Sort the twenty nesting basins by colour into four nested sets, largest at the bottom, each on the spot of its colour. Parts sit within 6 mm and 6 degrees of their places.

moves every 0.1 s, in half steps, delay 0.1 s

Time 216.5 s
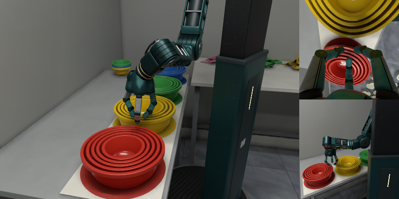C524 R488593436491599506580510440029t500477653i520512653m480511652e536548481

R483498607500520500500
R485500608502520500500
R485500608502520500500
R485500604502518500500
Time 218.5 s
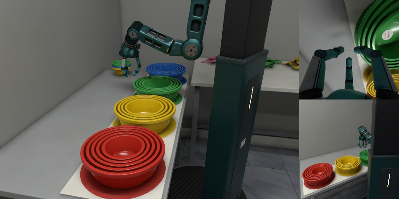C524 R470593554496600507553508416030t500476653i520512653m480511652e542554513

R483498609502502502500
R483500609502502500500
R481500609502502500500
R481500607502502500500
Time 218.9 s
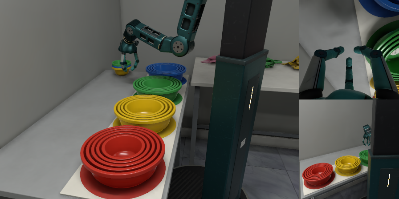C524 R467593578496600507552508415030t500476653i520512653m480511652e532551523

R483500607502504500500
R483500607
R483502607500502502500
R483502607500502502500
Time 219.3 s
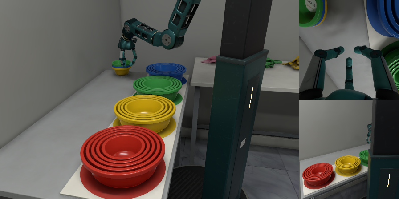C524 R463594602496600507550508414030t500476653i520512653m480511652e522545537

R483504603502502500500
R485504590502502500500
R488506572
R489508550502502502500
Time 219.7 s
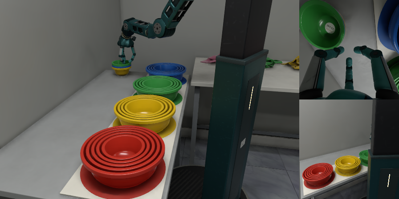C524 R461595622496600507549508413030t500476653i520512653m480511652e514534552

R493508532
R496504514
R498500504500500500500
hold
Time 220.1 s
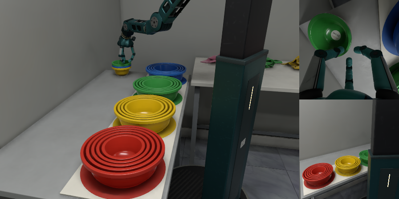C524 R460596626496600508548509413030t500476653i520512653m480511652e512531556

hold
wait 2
R498500498
hold
R498500500
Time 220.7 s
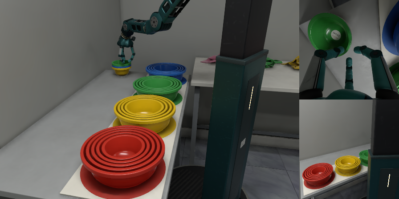C524 R459596626496600508548509413030t500476653i520512653m480511652e512530556

hold
hold
hold
R500514500
R500528500t500503500i497499500m502499500
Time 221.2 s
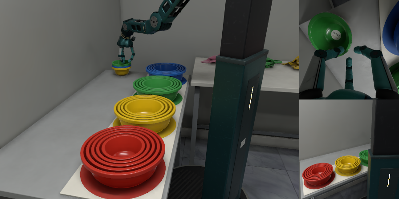C524 R459596626496600508548509413030t500476653i520512653m480511652e512530557

R500532500t500505500i496497500m504498500
R500528500t500505500m504498500
R500520498t500505500i495497500m504498500
R500510500t500505500i495497500m504498500
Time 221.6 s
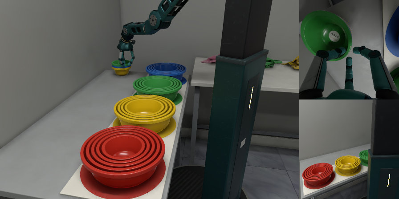C524 R459603626496600507548508413021t500481653i516509653m483510652e511528558

Rt500499500i495497500m504498500
Rt500498500i495497500m504497500
Ri500500499m505497500
Rm505497500
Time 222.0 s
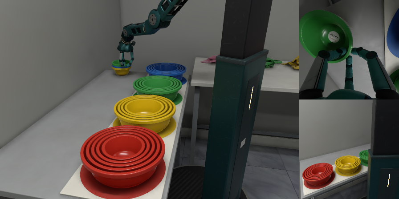C524 R459603626496600508548509413014t500481653i511506653m488507653e510528558

Ri502501500m505497500
Rt500504499i496498499m503498498
Rt500509496i489494495m508495494
Rt500514494i484491491m514492490
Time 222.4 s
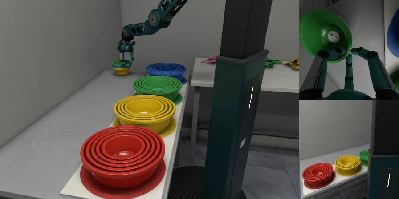C524 R459603626496600508548509413011t500482653i511506652m491505653e510528558

R500498500502500502500t500514493m515491490
R500488498512500508500m513492491
R502476496522500511500m512492492
R502466496520500511500i490494494m512492492
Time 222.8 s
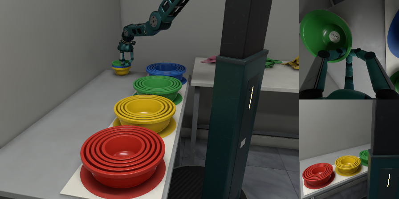C524 R459602626492599514547516413006t500482652i507504650m493504651e515535552

R502458498514500508500i491494494m511492492
R500452500i491494494m511492492
R498450500i491494494m511492493
R498458502500500500500t500515493i491493495m510492493
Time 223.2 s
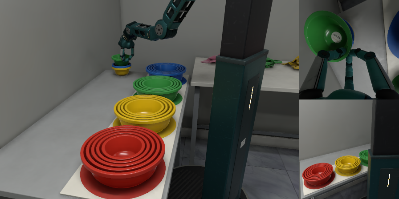C524 R459592626488597523546526415005t500482652i507504650m493504651e518538548

R500470500i491493495m510491493
R502484500i491493495m510491493
Ri492493494m510491493
Ri492493494m510491493
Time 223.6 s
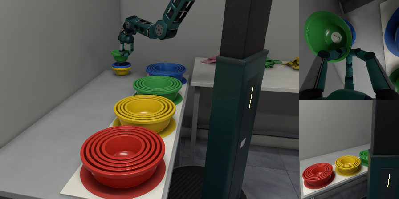C524 R459587626488597522546526415006t500482653i507504650m493504651e518538548

Rt500511495i497495497m505493496
R500498496i497495497m505493496
R509490480500502500500i497495497m505493496
R521484457500506500500i497495497m505493496
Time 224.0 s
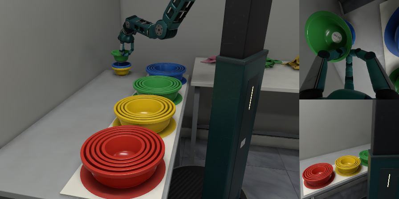C524 R460586625488597522546526415006t500482653i507504650m493504651e519540547

R532486431498508500500t500512494i497495498m505493496
R540490415496508498500t500513493i495494497m506491495
R543494407496510498500t500514493i494492496m507490494
R545496403496512498500t500515492i492491494m509489493
